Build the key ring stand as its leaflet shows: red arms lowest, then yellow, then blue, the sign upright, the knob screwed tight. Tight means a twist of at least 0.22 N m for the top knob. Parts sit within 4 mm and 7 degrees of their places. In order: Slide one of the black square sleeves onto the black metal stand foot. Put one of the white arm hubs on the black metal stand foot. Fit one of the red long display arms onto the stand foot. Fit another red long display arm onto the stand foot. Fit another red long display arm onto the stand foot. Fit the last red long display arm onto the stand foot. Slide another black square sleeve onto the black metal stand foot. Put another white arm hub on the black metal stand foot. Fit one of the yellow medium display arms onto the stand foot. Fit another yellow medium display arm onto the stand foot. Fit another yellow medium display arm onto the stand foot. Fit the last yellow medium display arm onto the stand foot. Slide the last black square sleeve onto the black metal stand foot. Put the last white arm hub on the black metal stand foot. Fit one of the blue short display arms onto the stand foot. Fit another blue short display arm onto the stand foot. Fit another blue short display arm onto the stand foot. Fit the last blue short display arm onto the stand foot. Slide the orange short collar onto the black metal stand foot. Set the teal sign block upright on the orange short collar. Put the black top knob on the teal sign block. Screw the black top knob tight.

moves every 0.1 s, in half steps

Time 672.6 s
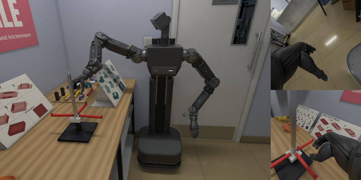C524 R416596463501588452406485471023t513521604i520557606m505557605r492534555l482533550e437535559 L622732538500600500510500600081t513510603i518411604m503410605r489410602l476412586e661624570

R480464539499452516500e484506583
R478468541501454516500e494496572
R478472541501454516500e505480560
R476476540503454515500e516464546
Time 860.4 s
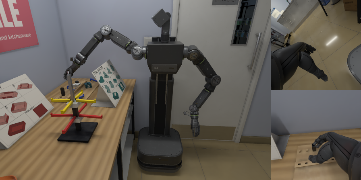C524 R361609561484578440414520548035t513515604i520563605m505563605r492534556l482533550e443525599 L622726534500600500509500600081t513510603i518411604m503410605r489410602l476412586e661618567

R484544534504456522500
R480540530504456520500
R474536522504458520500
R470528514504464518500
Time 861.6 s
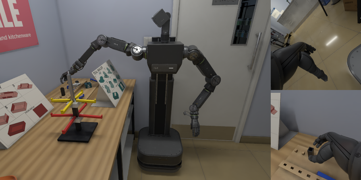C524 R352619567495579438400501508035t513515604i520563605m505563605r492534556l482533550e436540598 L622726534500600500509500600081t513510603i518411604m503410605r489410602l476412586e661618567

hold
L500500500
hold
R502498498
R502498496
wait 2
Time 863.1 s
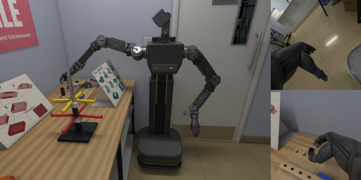C524 R351621566495579438400500508035t513515604i520563605m505563605r492534556l482533550e434542596 L622726534500600500509500600081t513510603i518411604m503410605r489410602l476412586e661618567

R474530474
R480536480
R488538486500500502500
R494540492
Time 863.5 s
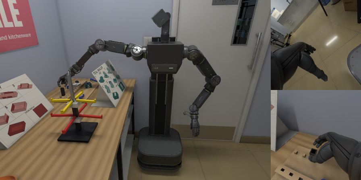C524 R347626563496579438400501508035t513515604i520563605m505563605r492534556l482533550e431549591 L621726534500600500509500600081t513510603i518411604m503410605r489410602l476412586e661618567

R498536496
R500526498
hold
hold
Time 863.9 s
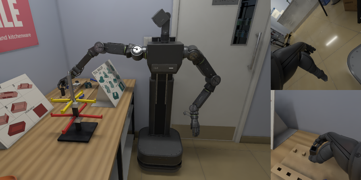C524 R346631562495579438400500508035t513515604i520563605m505563605r492534556l482533550e430553590 L622726534500600500509500600081t513510603i518411604m503410605r489410602l476412586e661618567

hold
hold
Rt501510500i498492500m499491500
Ri498492500
Ri498492500m499492500
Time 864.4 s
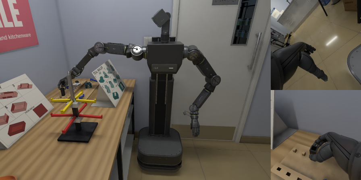C524 R346631562495579438400500508023t514522604i519558605m504557605r492534556l482533550e430553590 L622726534500600500509500600081t513510603i518411604m503410605r489410602l476412586e661618567

Ri499495500
Rt500503500i499496500m499496500
Rt500505500i499494500m499495500
Rt500508499i499493500m499494500
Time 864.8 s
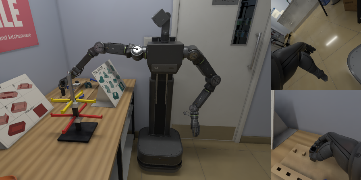C524 R346631562495579438400500508019t514523605i518554606m503554606r492534556l482533550e430553590 L622726534500600500509500600081t513510603i518411604m503410605r489410602l476412586e661618567

Rt500510498i499492499m500494499
Rt500512497m501494498
Rt501514495i500493497m502494496
hold
hold
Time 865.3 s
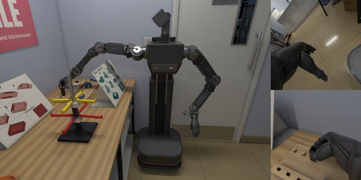C524 R346631562495579438400500508017t513523605i517553606m504553605r492534556l482533550e430553590 L621726534500600500509500600081t513510603i518411604m503410605r489410602l476412586e661618567

hold
hold
R502480500
R502460500
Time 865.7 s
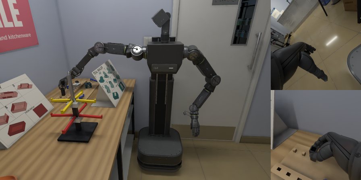C524 R346631562495579438400500508017t514523604i517553606m504553605r492534556l482533550e430553590 L622726534500600500509500600081t513510603i518411604m503410605r489410602l476412586e661618567

R504446496498500500500e510464520
R506442488
R512440466494500500500
R518440444492500502500
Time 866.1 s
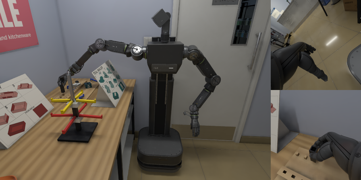C524 R347623560495578438400500508017t514523604i517553606m504553605r492534556l482533550e432546592 L622726534500600500509500600081t513510603i518411604m503410605r489410602l476412586e661618567

R528438416492500502500
R536438396492500502500
R544438384
R550440378494498500500
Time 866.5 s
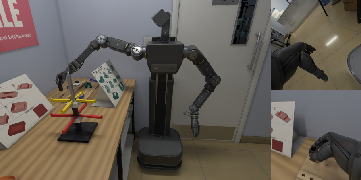C524 R351613545494575435400499509017t514523604i517553606m504553605r492534556l482533550e435540594 L622726534500600500509500600081t513510603i518411604m503410605r489410602l476412586e661618567

R554440378
R558440380496498500500
R560436382496498500500
R564434386
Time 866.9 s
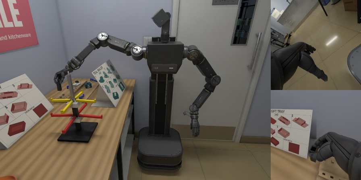C524 R359604526494574433400500509017t514523604i517553606m504553605r492534556l482533550e436537595 L622726534500600500509500600081t513510603i518411604m503410605r489410602l476412586e661618567

R568432388e500488488
R572430392498498500500e500486484
R576428396
R578424400498496500500
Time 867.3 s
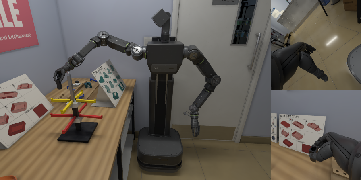C524 R369593508494574433400500508017t514523604i517554606m504553605r492534556l482533550e436535593 L622726534500600500509500600081t513510603i518411604m503410605r489410602l476412586e661618567

R580420406
R582418410500496500500
R584414416
R584412420502498498500
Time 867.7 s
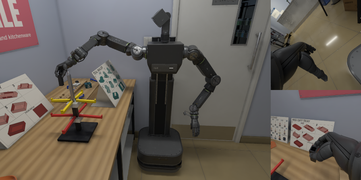C524 R382580493495574433400500507017t514523604i517554606m504553605r492534556l482533550e435534589 L622726534500600500509500600081t513510603i518411604m503410605r489410602l476412586e661618567

R586410422502498498500
R586408424502496498500
R586406426502496498500
R584404428502496498500e494496434
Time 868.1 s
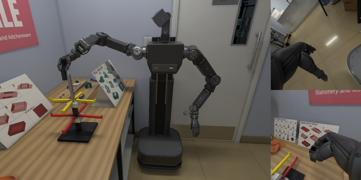C524 R395566480497575434400500506017t514524604i517554606m504553605r492534556l482533550e433535582 L622726534500600500509500600081t513510603i518411604m503410605r489410602l476412586e661618567

R582404428504498498500e508464428
R580406424504498498500e528430422
R578408420504496498500
R576414414504496498500
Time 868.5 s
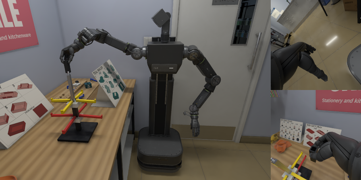C524 R406552468497577437400501506017t514524604i517554606m504553605r492534556l482533550e436526570 L621726534500600500509500600081t513510603i518411604m503410605r489410602l476412586e661618567

R566426418
R556438424502496498500
R542452438
R530464452500496500500
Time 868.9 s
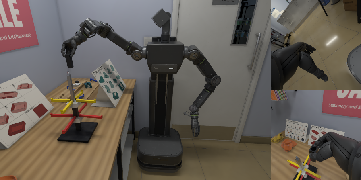C524 R415541456499579439400502504017t514524604i517554606m504553605r492534556l482533550e444516557 L622726534500600500509500600081t513510603i518411604m503410605r489410602l476412586e661618567

R518476470
hold
hold
hold
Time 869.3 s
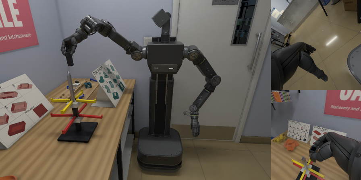C524 R417539451500579438400502503017t514524604i517554606m504553605r492534556l482533550e446514553 L622726534500600500509500600081t513510603i518411604m503410605r489410602l476412586e661618567

R502498502
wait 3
R500498506
R500498508
hold
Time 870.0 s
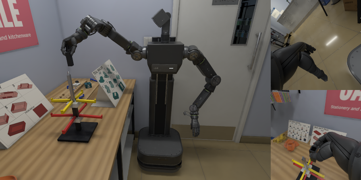C524 R417539452500579438400502503017t514524604i517554606m504553605r492534556l482533550e446514553 L622726534500600500509500600081t513510603i518411604m503410605r489410602l476412586e661618567

hold
hold
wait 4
R502500488
R504502474
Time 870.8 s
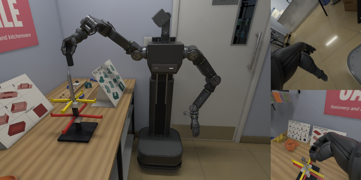C524 R417539452500579438400502503017t514524604i517554606m504553605r492534556l482533550e446514553 L622726534500600500509500600081t513510603i518411604m503410605r489410602l476412586e661618567

R506504462498502502500
R506504456
R508504454496502504500
R506506454
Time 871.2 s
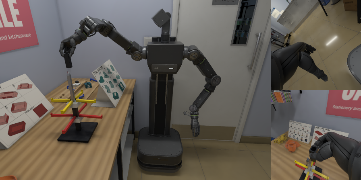C524 R418540445499578438400501504017t514524604i517554606m504553605r492534556l482533550e449513547 L622726534500600500509500600081t513510603i518411604m503410605r489410602l476412586e661618567

R506510462496502502500
R504518472
R504530484
R502538494
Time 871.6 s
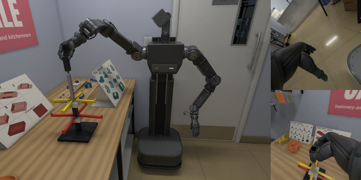C524 R418543439497578437400500505017t514524604i517554606m504553605r492534556l482533550e451514541 L622726534500600500509500600081t513510603i518411604m503410605r489410602l476412586e661618567

R502540500
R500536502
R502524504
hold
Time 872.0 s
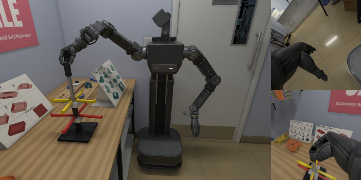C524 R418549439497577437400500505017t514524604i517554606m504553605r492534556l482533550e450515541 L622726534500600500509500600081t513510603i518411604m503410605r489410602l476412586e661618567

R502504504
hold
hold
hold
R502516502
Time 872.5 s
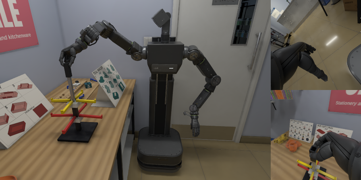C524 R418549439497577437400500505017t514524604i517554606m504553605r492534556l482533550e450515541 L622726534500600500509500600081t513510603i518411604m503410605r489410602l476412586e661618567

R502536504
R502562504
R502580504e484524494
R500594504e482528490
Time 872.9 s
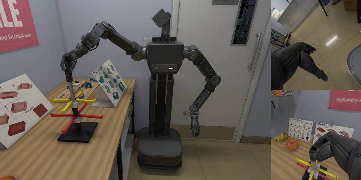C524 R419557439497577437400500505017t514524604i517554606m504553605r492534556l482533550e449517541 L622726534500600500509500600081t513510603i518411604m503410605r489410602l476412586e661618567

R502600504e484530488
R502596504e488528484
R502588504500500500500e490526484
R502576504e492524484
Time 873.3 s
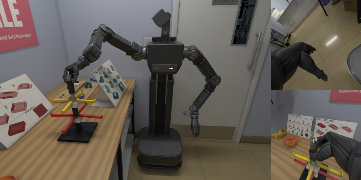C524 R418573439497577437400500505017t514524604i517554606m504553605r492534556l482533550e446522539 L622726534500600500509500600081t513510603i518411604m503410605r489410602l476412586e661618567

R502564504
R502550502
R502536504
R502520504
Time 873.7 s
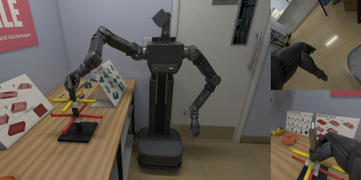C524 R419582439497577437400500505017t514524604i517554606m504553605r492534556l482533550e446525537 L622726534500600500509500600081t513510603i518411604m503410605r489410602l476412586e661618567

R502510504
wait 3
Rt499501500i500499500m499500500
Rt499500500i500499500m500499500
Rt500499500i500501500m500501500
Rt500499500i500501500m500501500
